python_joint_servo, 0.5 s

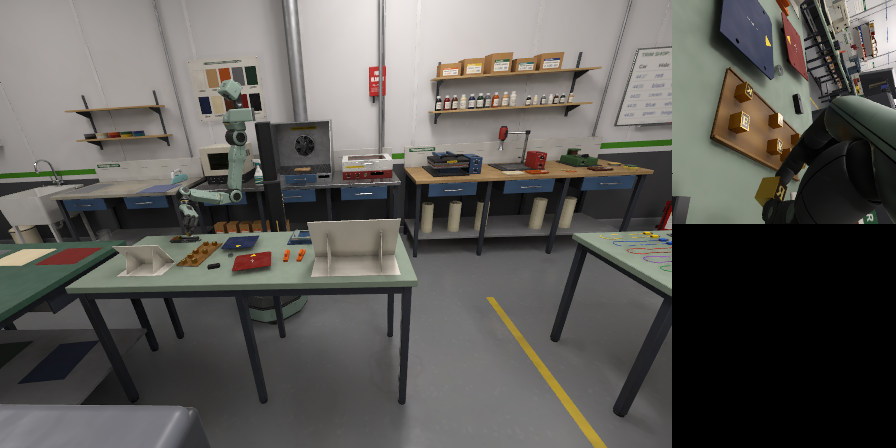R joints -38 10 104 45 -89 -98, 390 433 96, 29 41 -86, -72 69 9, 8, tips 20 37 148, 21 75 149, 9 54 76, -13 52 68. Torso joints 723. Base. Camera -248 2131 730, -14 -91 -38, -98 18 -6
arm.servo_j([-0.657, 0.167, 1.808, 0.791, -1.546, -1.718])
arm.gripper.move(0.008)
arm.move_thumb(0.020, 0.037, 0.148)
arm.move_index(0.021, 0.075, 0.149)
arm.move_middle(0.009, 0.054, 0.076)
arm.move_ring(-0.013, 0.052, 0.068)
torso.move(0.723)
base.move(0.000, 0.000, 0.000)

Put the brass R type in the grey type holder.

arm.servo_j([-0.563, 0.034, 1.946, 0.563, -1.300, -1.224])
arm.gripper.move(0.000)
arm.move_thumb(0.021, 0.050, 0.144)
arm.move_index(0.023, 0.062, 0.145)
arm.move_middle(0.009, 0.053, 0.076)
